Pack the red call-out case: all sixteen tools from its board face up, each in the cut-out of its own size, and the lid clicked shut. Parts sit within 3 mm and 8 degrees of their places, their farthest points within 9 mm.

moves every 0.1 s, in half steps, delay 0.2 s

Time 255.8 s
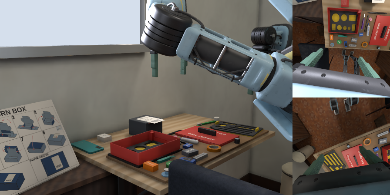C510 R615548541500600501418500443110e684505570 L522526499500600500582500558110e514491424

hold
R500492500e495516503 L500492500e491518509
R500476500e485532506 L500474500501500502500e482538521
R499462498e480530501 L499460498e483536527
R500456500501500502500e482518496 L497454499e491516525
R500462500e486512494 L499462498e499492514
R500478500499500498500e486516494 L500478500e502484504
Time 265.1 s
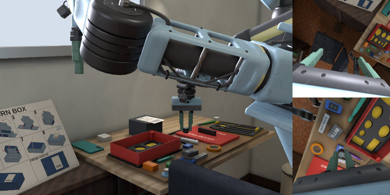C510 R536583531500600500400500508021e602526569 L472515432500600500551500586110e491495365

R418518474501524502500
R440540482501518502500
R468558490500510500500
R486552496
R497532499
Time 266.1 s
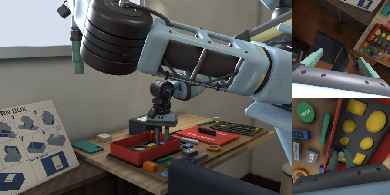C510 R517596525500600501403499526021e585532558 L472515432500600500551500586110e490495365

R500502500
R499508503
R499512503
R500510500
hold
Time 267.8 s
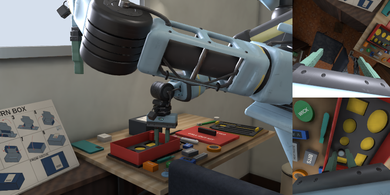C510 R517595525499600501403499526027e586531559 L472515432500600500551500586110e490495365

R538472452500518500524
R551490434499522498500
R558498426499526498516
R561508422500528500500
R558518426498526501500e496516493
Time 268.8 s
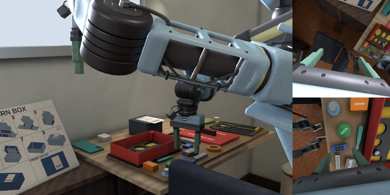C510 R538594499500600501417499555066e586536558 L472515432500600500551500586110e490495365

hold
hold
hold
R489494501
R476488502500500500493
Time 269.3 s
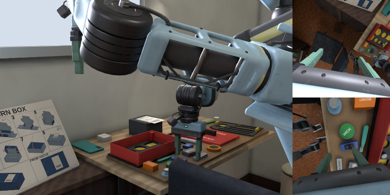C510 R538597498500600501417499555066e586537557 L472515432500600500551500586110e490495365

R462490502
R458498502
R470508500500498500500
R488512499
R500510500
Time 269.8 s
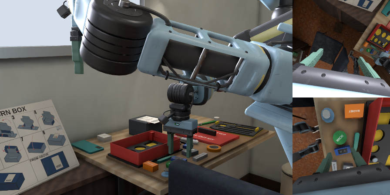C510 R530596499500600501416499555059e582536554 L471515432500600500551500586110e490495365

hold
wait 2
R502502499
R502506499
R502510499
R499512498
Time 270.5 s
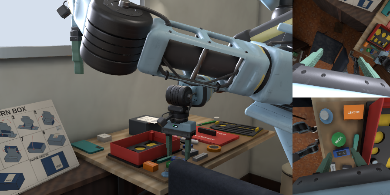C510 R530597499500600501416499555059e582537554 L472515432500600500551500586110e490495365

R499512498
R500510500
R500506500
hold
R500504500500500500492
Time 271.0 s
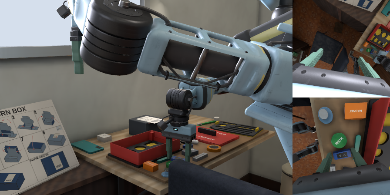C510 R530600499500600501416499555059e582538554 L472515432500600500551500586110e490495365

hold
hold
hold
R503502501500500500497
R503490501
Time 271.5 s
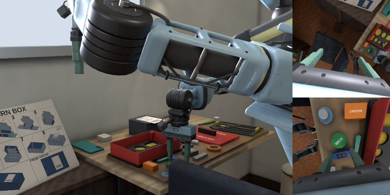C510 R530600499499600501416499555053e582538554 L472515432500600500551500586110e490495365

R499472503
R496442509500502500500
R492424523500504500500
R484434551499510498500
R477456580499514498500
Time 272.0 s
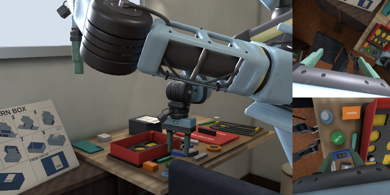C510 R529589501499600501417498556053e583533556 L472515432500600500551500586110e490495365

R474480596500516500500
R473496598500516500500
R474508591500516500500
R478518578501514502500
R485542549501508502500
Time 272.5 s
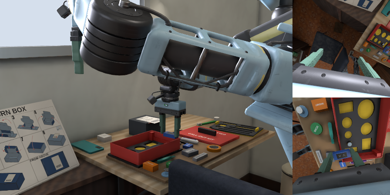C510 R523584525500600500426500567053e589529562 L472515433500600500551500586110e490495365

R493558522
R498552505
R500532500
R502514499
R500504500500502500500
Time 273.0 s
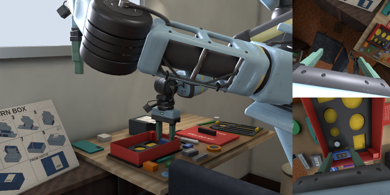C510 R521595532499600500429499570053e591534562 L472515432500600500551500586110e490495365

hold
R499500498500500500500
hold
hold
R502504499
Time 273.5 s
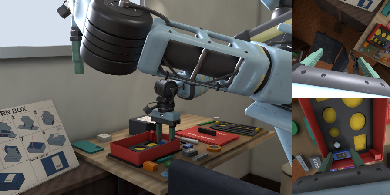C510 R521596532499600501429499570053e591534562 L472515432500600500551500586110e490495365

R502508499
R500510500
R500510500
hold
R500504500
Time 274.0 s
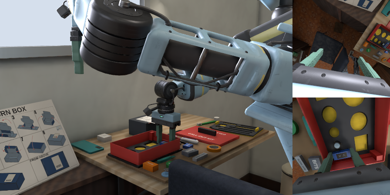C510 R521598531499600501429499570053e591535561 L472515432500600500551500586110e490495365

hold
hold
R500502500499502498500
R500506500496502497500
R498504501494500494500
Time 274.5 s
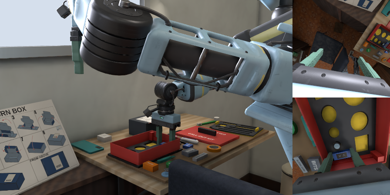C510 R521598531500600500429500571053e591535561 L472515432500600500551500586110e490495365

R496498502492500493506e490492494
R498500501494500494500
R499500503
hold
R500496500
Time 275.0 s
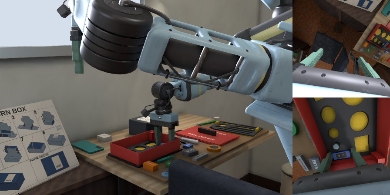C510 R520599532504600496430506571059e589534560 L472515433500600500551500586110e491494365

R500484500
R500466500
R505444497
R516432492501502502495
R540452477502508504500
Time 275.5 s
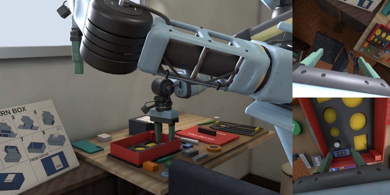C510 R521592531504600496429506571059e590531561 L472515433500600500551500586110e491494365

R565480461504512503491
R583500451504514503500
R584512453505516504500
R563536464504512503500
R538554477503506501500
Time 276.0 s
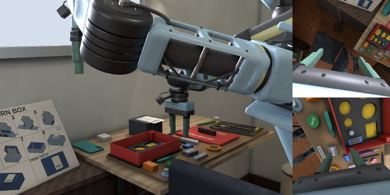C510 R538586521500600499438500578050e600530567 L472515432500600500551500586110e491494365

R515550490
R505534497
R500518500
hold
R500500500
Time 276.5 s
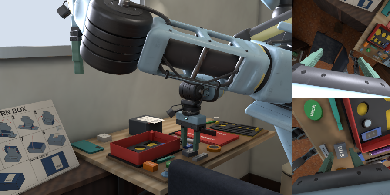C510 R543597518499600501440499580050e602536567 L472515432500600500551500586110e491494365

hold
R500500500
R500508500
R500516500
R500518500
R500514500
R500508500
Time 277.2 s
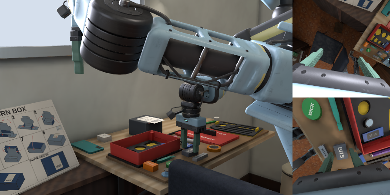C510 R543599518499600500440499580050e602537566 L472515432500600500551500586110e491494365

hold
hold
R500500500500502500485
hold
hold
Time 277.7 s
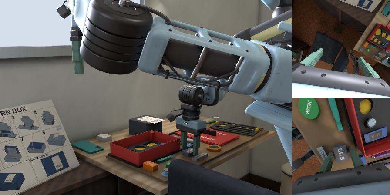C510 R543600518499600500440499580047e602538566 L472515432500600500551500586110e491494365

R500500500500500500496
R500498500
R500488500
R500472500e497480506
R499446503
R492426506500498500500
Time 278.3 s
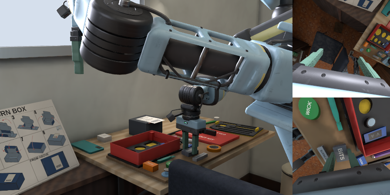C510 R543598518499600500440499580037e602536567 L472515433500600500551500586110e491495365

R467432520500496500500
R445454534499494498500
R429478545499492498500
R418492551501490502500
R415500552501490502500
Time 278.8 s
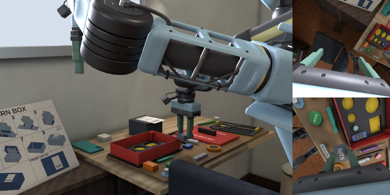C510 R535583524500600500438500578037e597528566 L472515432500600500551500586110e491495365

R415502552501490502500
R419510552501490502500
R426522549503492501500
R448544535503494501500
R471560518
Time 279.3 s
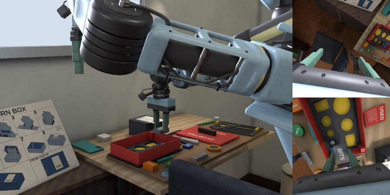C510 R513584538500600500431500572037e585528559 L472515432500600500551500586110e491495365

R490552507
R498532501
R500514500
hold
hold
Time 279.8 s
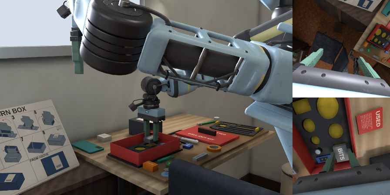C510 R507596542500600501429499571037e582533555 L472515433500600500551500586110e491495365

R500504500
R499510498498500501500
R499512498
R500512500
hold
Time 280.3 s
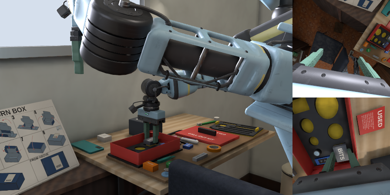C510 R507597542499600500429499571037e582534555 L472515432500600500551500586110e490495365

hold
hold
R500502500
R500506500500500500510
R500506500500500500506
hold
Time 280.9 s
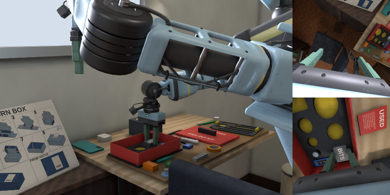C510 R507599542499600500429499571038e582534555 L472515432500600500551500586110e490495365

hold
R500498500
R500486500
R500468500
R502446504
R510432510
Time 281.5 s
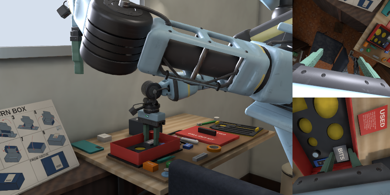C510 R507597542499600500429499571043e582533555 L472515433500600500551500586110e490495365

R529448532500502500500
R549476553500504500500
R562494569499506498500
R567498575499506498500e570488542
R569500579500506500500
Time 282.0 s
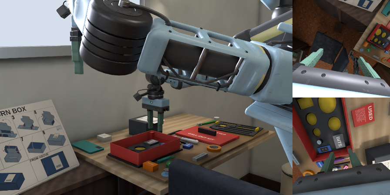C510 R514585550499600500431499572043e592528564 L472515432500600500551500586110e490495365

R568498577500506500500
R570502576499506498500
R570500576500506500500
R569500579500506500500
R569500579
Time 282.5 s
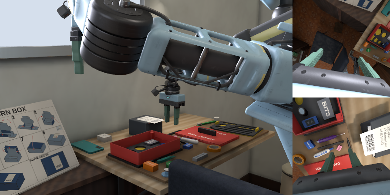C510 R534585571499600500435500576043e612526573 L472515432500600500551500586110e491495365

R570502576502504499500
R570500576502506499500
R569500579500508500500
R569500579500506500500
R568500577500506500500
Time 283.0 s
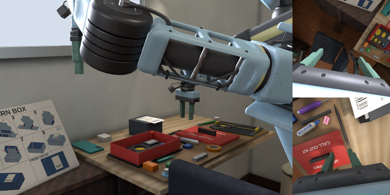C510 R553585592499600501439499579043e629524576 L472515432500600500551500586110e491495365

R568500577500506500497
R571500578499506498500
R571500578500506500500e528488501
R569500579502506499500
R568500577502506499500
